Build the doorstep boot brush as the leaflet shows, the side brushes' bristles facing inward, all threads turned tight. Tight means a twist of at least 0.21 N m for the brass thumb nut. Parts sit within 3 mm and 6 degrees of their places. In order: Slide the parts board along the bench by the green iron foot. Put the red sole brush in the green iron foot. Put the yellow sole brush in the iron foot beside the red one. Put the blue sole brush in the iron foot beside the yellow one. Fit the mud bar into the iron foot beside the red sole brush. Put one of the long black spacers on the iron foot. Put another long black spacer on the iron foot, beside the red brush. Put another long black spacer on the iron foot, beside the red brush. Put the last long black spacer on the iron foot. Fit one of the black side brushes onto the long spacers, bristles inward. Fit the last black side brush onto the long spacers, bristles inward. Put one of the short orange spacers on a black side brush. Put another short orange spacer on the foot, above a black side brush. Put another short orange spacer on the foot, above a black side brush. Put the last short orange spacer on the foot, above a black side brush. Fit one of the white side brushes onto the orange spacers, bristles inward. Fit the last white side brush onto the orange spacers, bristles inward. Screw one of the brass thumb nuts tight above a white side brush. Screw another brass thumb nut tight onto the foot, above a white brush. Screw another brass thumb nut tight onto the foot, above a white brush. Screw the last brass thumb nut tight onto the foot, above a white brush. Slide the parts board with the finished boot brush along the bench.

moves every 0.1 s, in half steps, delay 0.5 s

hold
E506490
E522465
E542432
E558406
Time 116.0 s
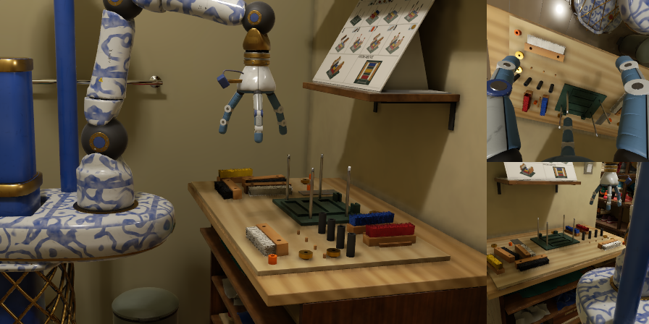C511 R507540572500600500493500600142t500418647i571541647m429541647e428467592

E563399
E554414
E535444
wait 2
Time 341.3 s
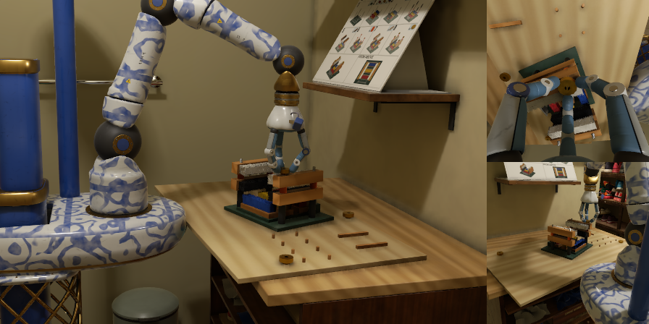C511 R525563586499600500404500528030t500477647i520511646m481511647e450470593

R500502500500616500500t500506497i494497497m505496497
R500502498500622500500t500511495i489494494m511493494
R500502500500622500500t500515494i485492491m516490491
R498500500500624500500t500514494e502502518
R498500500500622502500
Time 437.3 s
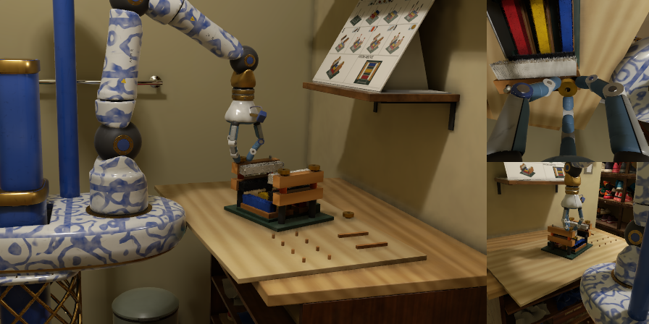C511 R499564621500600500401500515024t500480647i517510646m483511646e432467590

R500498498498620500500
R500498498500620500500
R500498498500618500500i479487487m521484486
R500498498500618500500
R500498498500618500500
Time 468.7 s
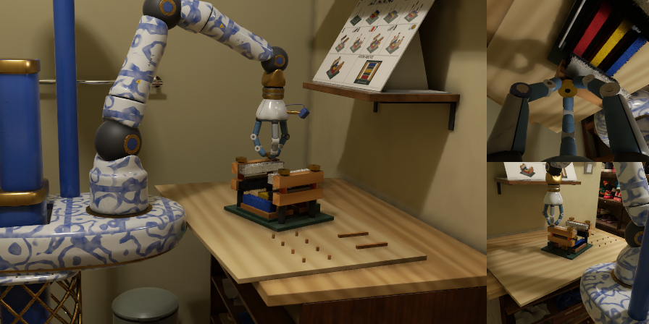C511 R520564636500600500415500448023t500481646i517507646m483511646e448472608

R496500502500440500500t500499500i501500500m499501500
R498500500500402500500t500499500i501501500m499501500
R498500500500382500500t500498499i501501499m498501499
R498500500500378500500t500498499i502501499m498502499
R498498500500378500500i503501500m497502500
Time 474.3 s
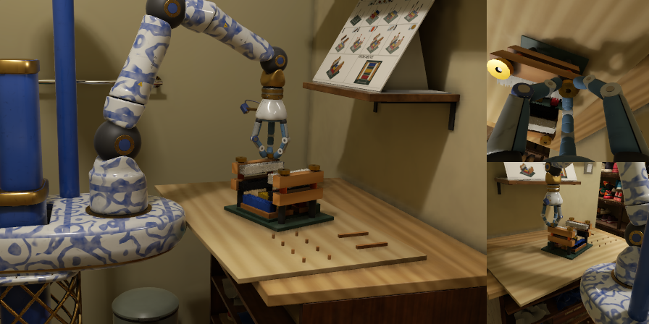C511 R519564637499600500598501522023t500482646i517508646m482510647e451472602

R499500494500620500500
R498500496498620500500e490500515
R498500496498622500500
R497500496498622500500
R497500496500620500500
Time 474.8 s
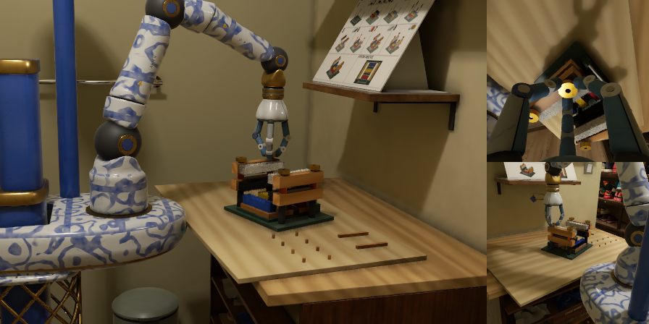C511 R520564637499600500564500423023t500482646i516508646m481510647e451472604

R496500498500620500500
R496500498498614502500m516491492
R496500500498572502500
R496500500500528500500
hold
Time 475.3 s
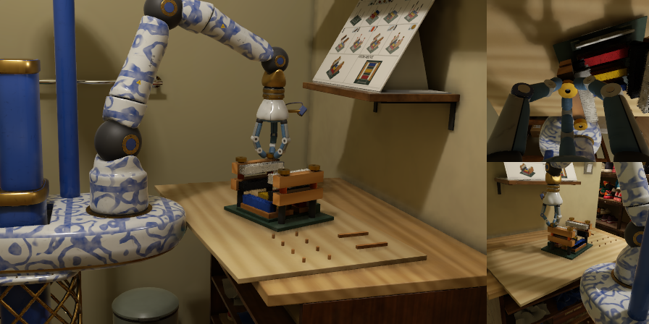C511 R520564636500600500462500407023t500482646i516509646m481509647e449473607

hold
R496500502498492502500t500509496i489497495m513493494
R496498502498478502500t500503499i496499499m504497499
R496498502500440500500t500499500i500501500m499500500
R496500500500402500500t500499500i501501500m499501500
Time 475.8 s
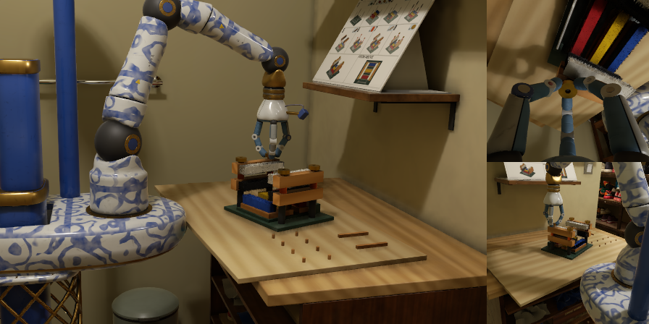C511 R520564636500600501414501450023t500482646i515509646m481509647e448473609

R496500500500380500500t500499499i501501499m499501499
R498500500500376500500t500499499i501501499m498502499
R498498500500378500500t500497500i503502500m497502500
R500498500500380500500t500497500i503501500
R500500500500380502500t500498500
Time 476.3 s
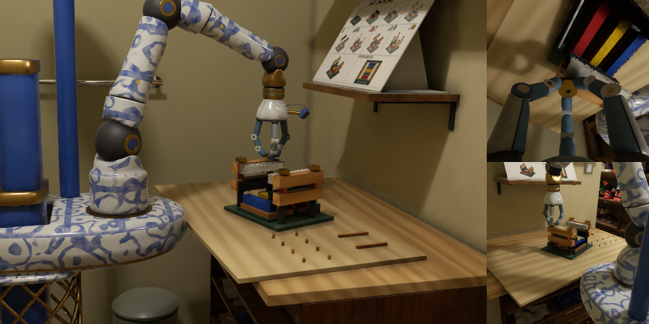C511 R520564636500600500431500428026t500480647i517510647m479509647e449473608

R500500498500380502500m500501500
R500500498500380500500t500499500m501501500
R500498500502378500500i501500500
R500500500502378500500
R502500500500380500500
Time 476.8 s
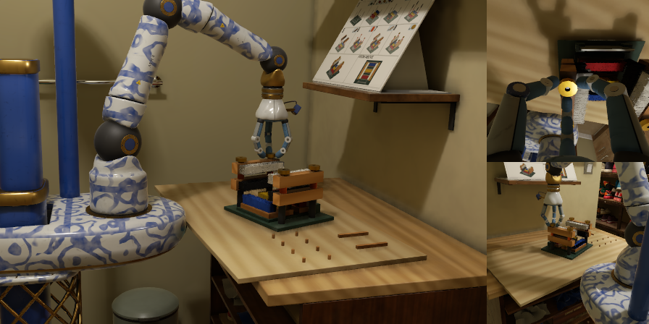C511 R519564636500600500533500405033t500476647i520512646m477512647e450472605

R500500500500380500500
R500498500500380500500
R500498500500380500500
R500500500500380500500
R500500500500380500500
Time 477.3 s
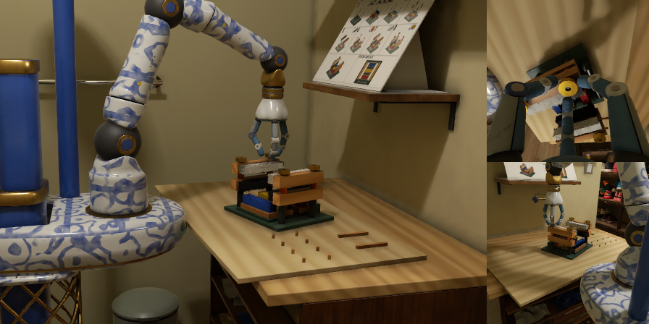C511 R519564636500600500597500475035t500475647i521512646m477513647e451472603

R500500500500380500500
R500498500500380500500
R500500498500378500500
R502500498500380500500
R500500500500380500500
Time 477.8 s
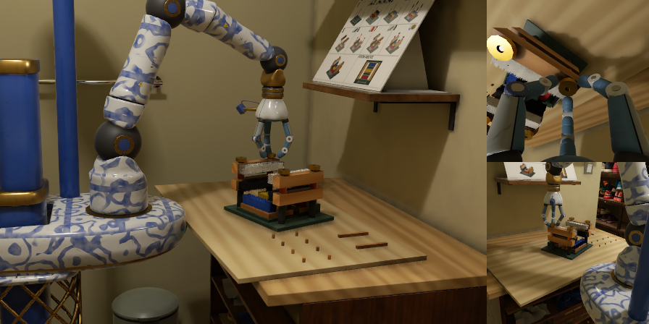C511 R520564636500600500560500580035t500475647i522512646m477513647e452472600

R500498500498380500500
R500498500500380500500
R500500500500380500500
R500500500500380500500t500502500i499499500m502499500
R500500500500380500500t500503499i496498499m505497498
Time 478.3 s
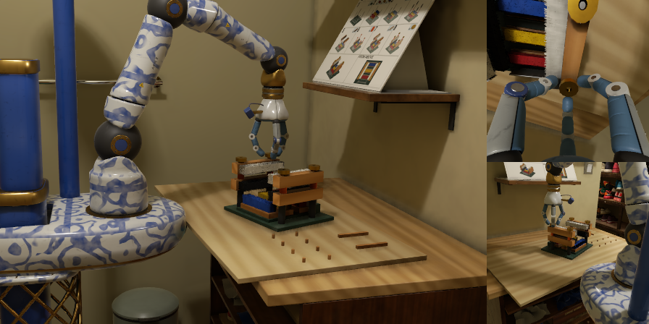C511 R520564636500600500457500590035t500475647i522512646m477513647e453472598

R500498500500386500500t500501500i499500500m502499500
R500498498500426500500t500503499i496498499m505497498
Rt500500501i501501501m500501501
hold
R502500500i502501501
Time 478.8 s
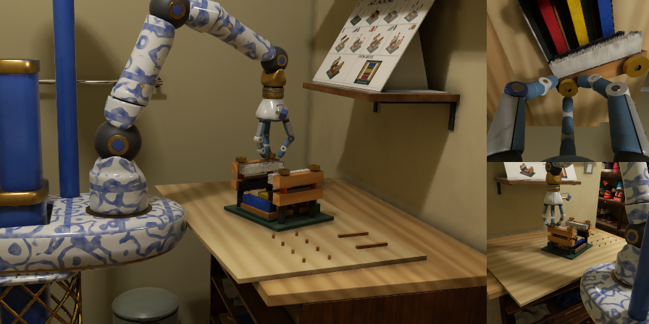C511 R520564636500600500400500504033t500476646i521512646m478512647e455472595

Rt500503500i498499500
R500500500500506500500t500506500i496497500
R500500500500518500500t500506500
R500500500500556500500t500503500i496497500
R500500500500596500500t500504498i496498498m505497498
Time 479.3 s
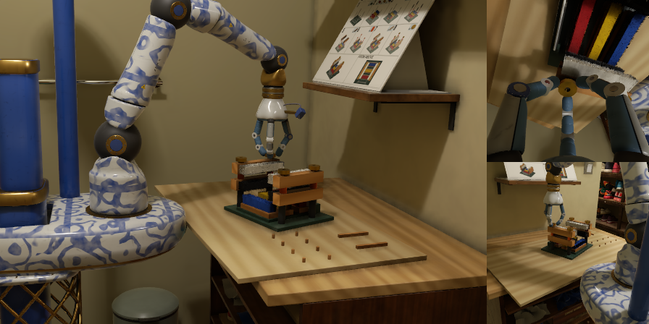C511 R520564636500600500408500462031t500477647i520512646m479512647e455472594

R498500500500616500500t500508496i490496495m511493495
R498500500500620500500t500512494i484493491m516490492
R500500500500622500500t500512494i483492491
R500500500500622500500m514492493
R500500502500620500500i484493492
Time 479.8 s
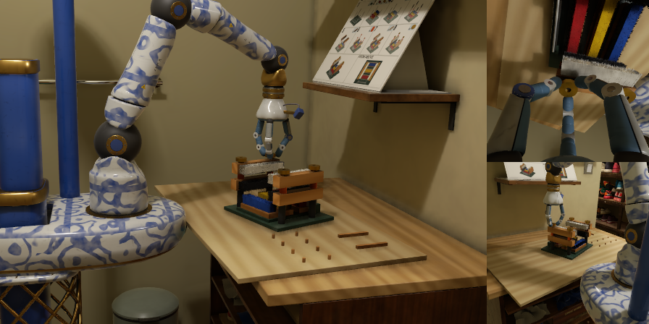C511 R520564636500600500401500488027t500481648i518510647m479512647e455472595

R500500502500620500500
R500500502500622500500
R502500502500622500500
R502500502500620500500
R502500502500620500500
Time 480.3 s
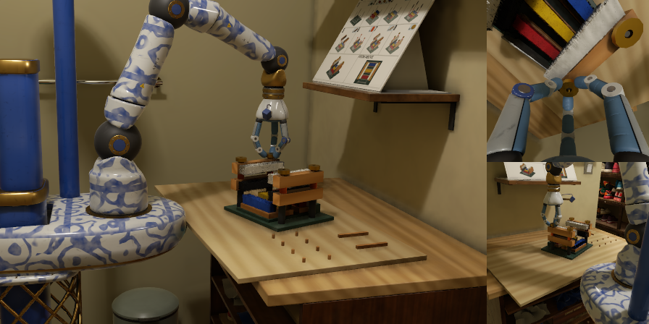C511 R520564636500600500443500582023t500482646i518509646m482511646e454472597

R502500502500620500500
R502500500500622500500
R502500500500622500500i482494491m512493494
R504500500500622500500e494500517
R504500500498620500500
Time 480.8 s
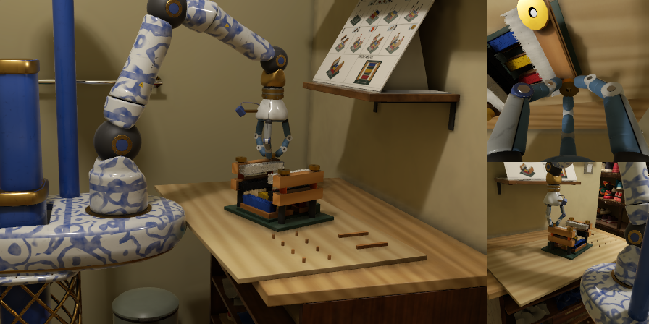C511 R519564636500600500546500589023t500482646i518508646m483510646e452472600

R502500500498620500500
R502500498500622500500i484494492m513494494
R502500498500622500500
R502500498500620500500
R502500498498620500500
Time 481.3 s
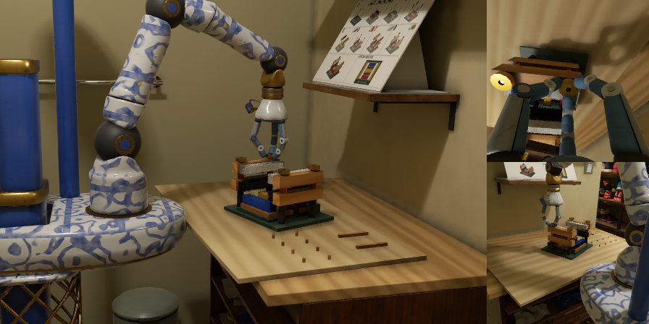C511 R519564636500600500600500500023t500481647i518508646m482510646e451472603

R500500498498622500500
R500502498498622500500
R500502498500620500500
R500500498500620500500
R498502498498622500500
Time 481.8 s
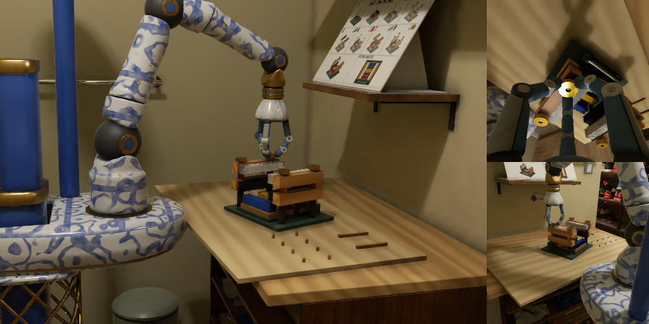C511 R519564637500600500547501412023t500482646i517509646m482510646e450472606

R498502498498614500500
R498502498500572500500
R498502500500528500500
hold
hold
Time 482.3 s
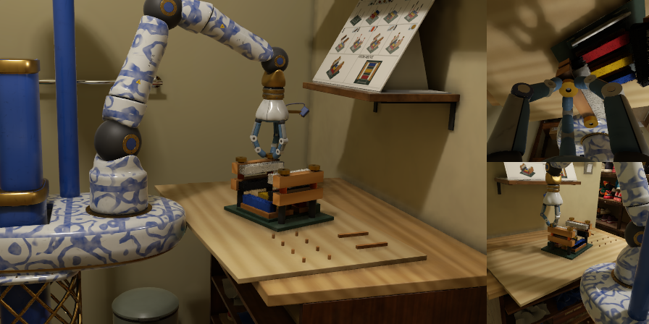C511 R520564637500600501443500418023t500482646i517509646m482510646e449473608

R498500500500492502500t501509496i487495495m510496496
R498500500500478502500t500503499i496498499m503498499
R498500500500440500500t500499500i501500500m499500500
R498500500500402500500t500499500i501500500m499501500
R498502500500382500500t500499500i501501500m499502500
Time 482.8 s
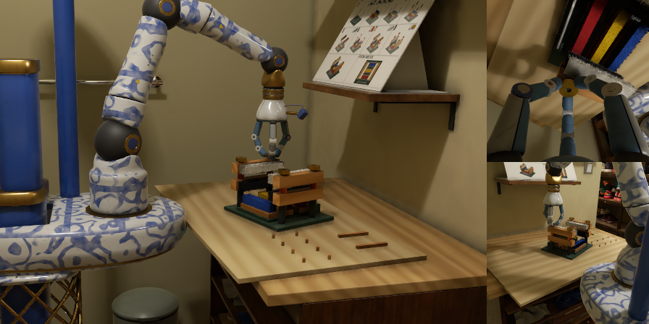C511 R520564636500600500414500450023t500482646i517509646m482510646e448473609

R500500500500378500500t500498500i502501500m499502500
R500498500502378500500t500497499i503501499m498502499
R500498498502380500500i502501499m499501499
R500500498500380500500t500497500i501501500m499500500
R500500500500380500500m500500501
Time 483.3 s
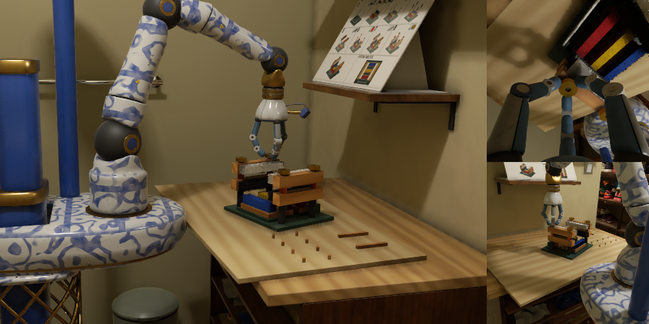C511 R519564636500600500440500420027t500480647i519510647m480510646e449473608

R500500500500380500500m500501501
R502500500500380500500i500501500
R500500500500380500500
R500500500500380500500m499500500
R500498500502380502500
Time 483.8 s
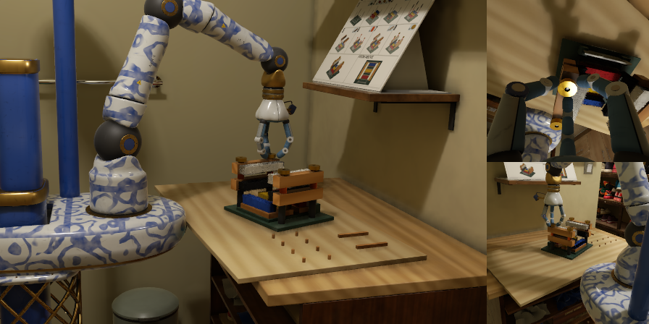C511 R519564636500600500552500415033t500476646i521512646m478512646e450472604

R500498500500378502500
R502500500500378500500
R500500500500380500500
R500500500500380500500
R500500500500380500500
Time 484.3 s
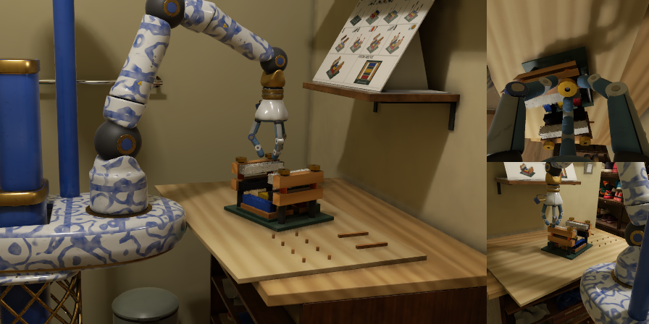C511 R520564636500600500600500495034t500475647i522512646m478513647e451472602

R500500500500380500500
R500500500500380502500
R500500500500380502500
R500500498500380500500
R500498498500380500500
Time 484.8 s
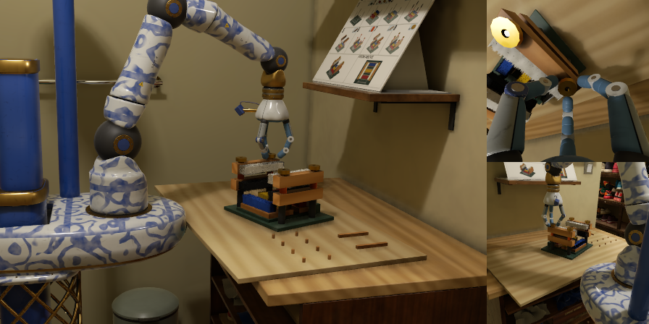C511 R520564636500600500541500591035t500475647i522513646m478513647e453472600

R500498500500378500500
R500500502500378500500
R500500500502380500500t500502500i499499500m502499500
R500500500502380500500t500504499i496498499m505498499
R500500500500388500500t500501500i499499500m502499500
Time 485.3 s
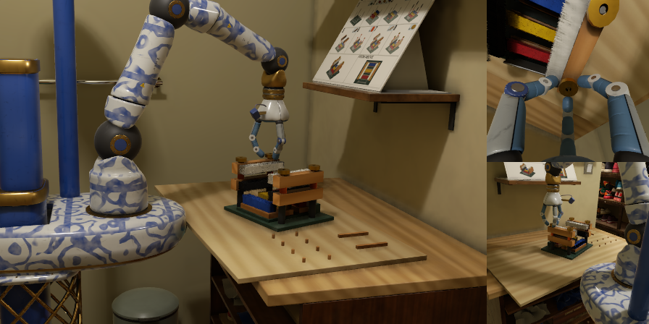C511 R520564636500600500439500579035t500475647i522513646m478513647e454472597

R500500500500428500500
R500498500500472500500i501500501
hold
hold
R500500500500506500500t500503500i497499500m502499500
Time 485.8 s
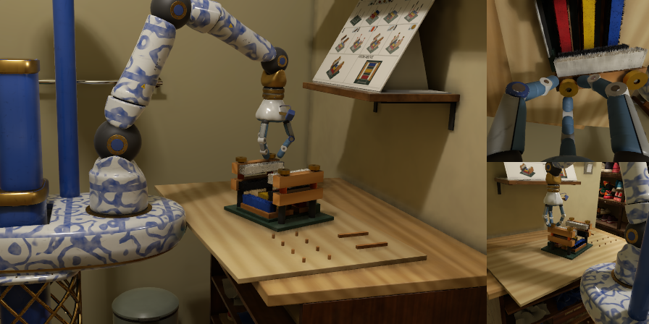C511 R520564636500600500402500482030t500477646i520512646m480512646e456472594

R500500498500520500500t500505500i495497500m504498500
R500500500500560500500t500505500i495497500
R500500500500598500500t500505500i499500500m500499500
R500500500500618500500t500503499i494498498m504496498
R500500500500624500500t500510495i484492492m514491493
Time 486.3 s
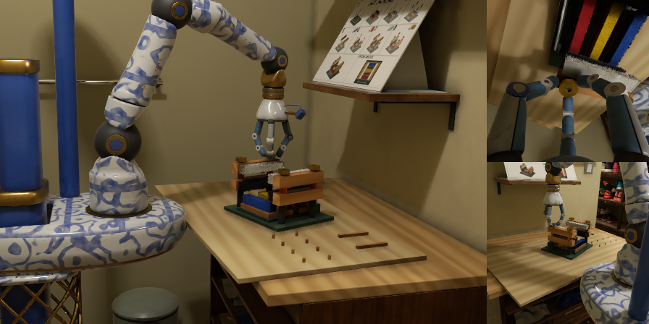C511 R520564636500600500408500462031t500476647i521512647m480512647e456472594

R500500502500626500500t500516491i475488485m522486486
R500500502500626500500t500518490i473487483m524485484
R502500502500624500500m523485485
R502498502500624500500i473489485m522485486
R502498502500624500500i473490485
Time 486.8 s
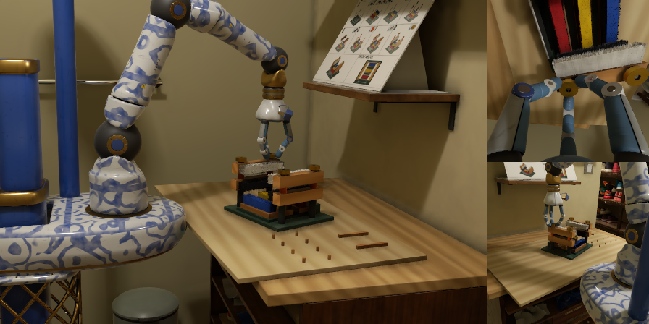C511 R520564636500600500402500522026t500481647i519510648m482512647e455472596

R502500502500624500500
R502498502500624500500
R502498500500626500500
R504500500498624500500e492502517
R504500500498624500500i473491485
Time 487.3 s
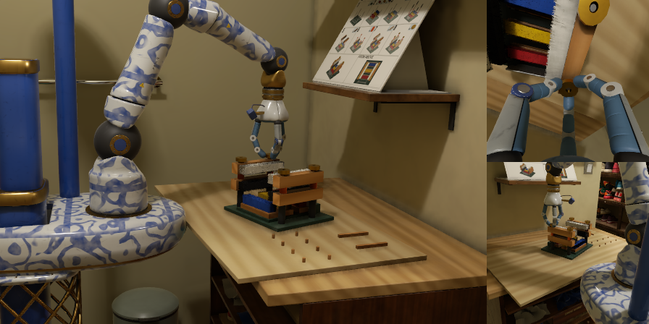C511 R519564636500600500488500599022t500482646i518507646m484511646e453472598

R502498500500624500500
R502498498500626498500
R502500498500626498500
R502500498500624500500
R502500498500624500500
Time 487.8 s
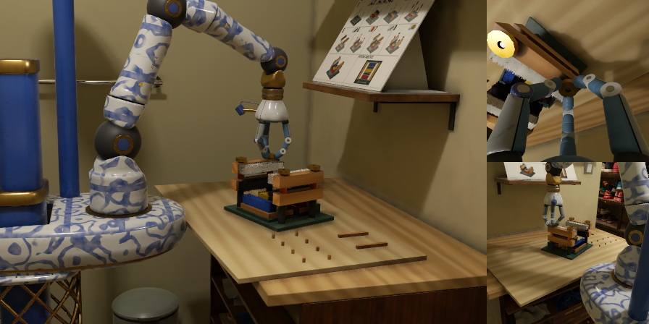C511 R519565636499600500584501554022t500482646i517507646m483510646e452472602

R500500498498624500500
R500500498498624500500
R500500498500624500500
R498500498500626500500
R498500498500624500500
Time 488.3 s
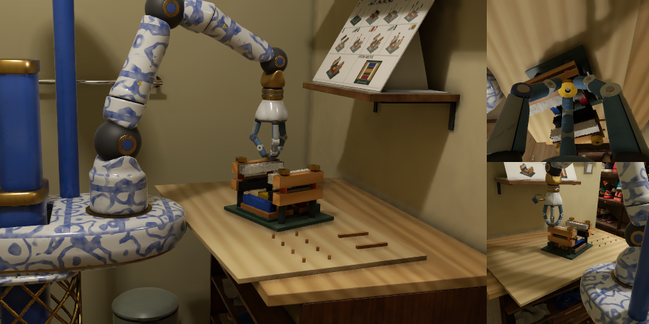C511 R520565637500600500585500448022t500482646i517508646m482510646e451472604

R498500498500624500500
R498500500500622500500
R498500500498604500500
R498500500498580500500
R498500500500546500500
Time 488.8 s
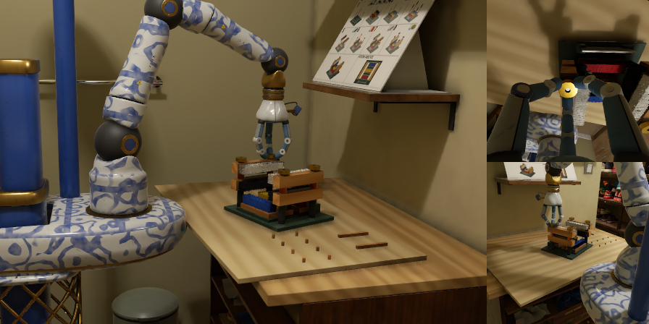C511 R520565636500600500490500401022t500482646i517508646m482510646e449473607

R498500502500518500500
Ri474491486
hold
Rt500514494i480492490m518489490
R498500500500492502500t500505498i493498497m507496497
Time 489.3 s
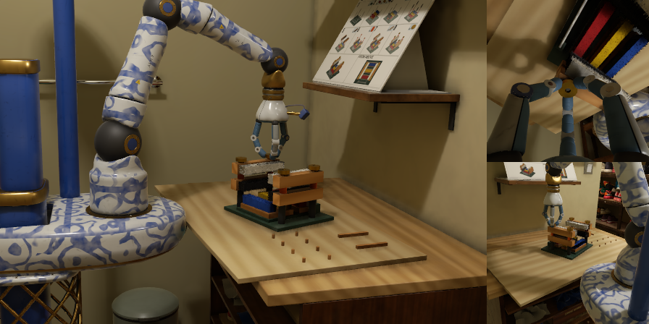C511 R520565636500600500416500446022t500482646i517508646m482510646e448473609

R498498500500478502500t500499500i500500499m499500500
R498500500500440500500t500499500i501501500m499501500
R498500502502402500500t500499500i501501500m499501500
R500500500502382500500t500499500i502501500m499502500
R500498500500376500500t500498499i503501500m497502500
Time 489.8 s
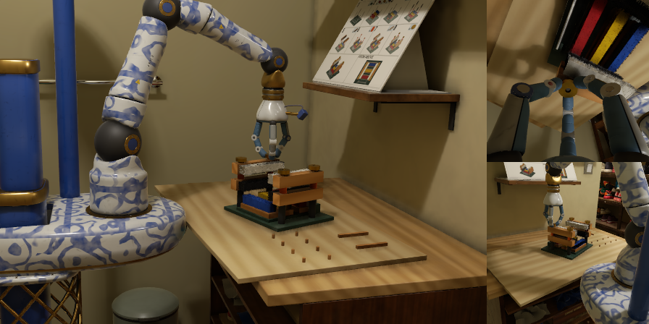C511 R520565636500600500414500449023t500482646i517508647m483510646e448473609

R500498500500376500500
R500498500500378500500i502501500m499501500
R502500498502378500500t500498500
R500500498502378500500i498501500
R500500498500378500500t500502499i494498498m505497498
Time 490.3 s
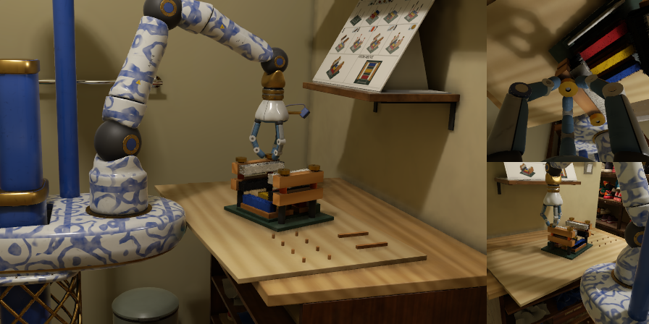C511 R520565636500600500470500405029t500479647i520510647m480512647e449473607

R500498500500386500500t500501501i499500500m501499500
R500500500500426500500t500503499i495497498m505497498
R500500500t500507498i490495496m510494496
Rt500499501i502501501m499501501
Ri504502501m496502502
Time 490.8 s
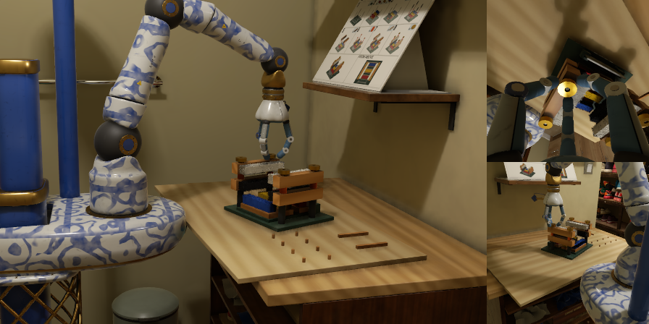C511 R520565636500600500571500430033t500476646i521512647m479513647e451472604

Rt500501500i498499499m501499500
R500500500500504500500t500510496i487492494m512493494
R500500500500512500500t500517492i478487488m521488488
R500500500500540500500t500518491i477487486m522487486
R500498500500568500500i478488487m520487488
